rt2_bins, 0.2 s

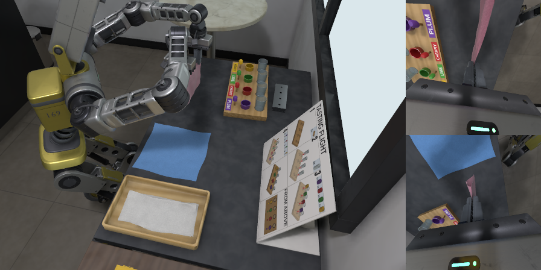R 406 -85 967, 0 0 -100, -73 69 0, 2. L 532 47 967, 0 0 -100, -72 69 0, 2. Base. Camera 119 -969 1665, 27 63 -73, 92 -39 1

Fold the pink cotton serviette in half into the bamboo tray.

0 128 128 128 128 128 128 255 128 128 128 128 128 128 255 128 128 123
